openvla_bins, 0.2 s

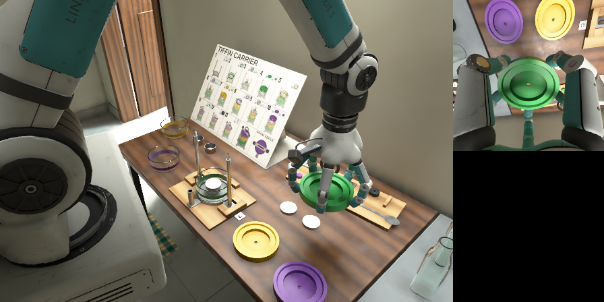R 207 76 670, 3 82 57, 40 -53 75, 103, tips 0 -60 147, 56 -19 147, 35 48 147, -35 48 146, -56 -19 147. Base. Camera 1384, -3 -82 -57

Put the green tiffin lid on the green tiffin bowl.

99 109 139 128 125 125 141 128 128 128 128 128 128 128 128 128 128 128 128 128 128 128 128 128 128
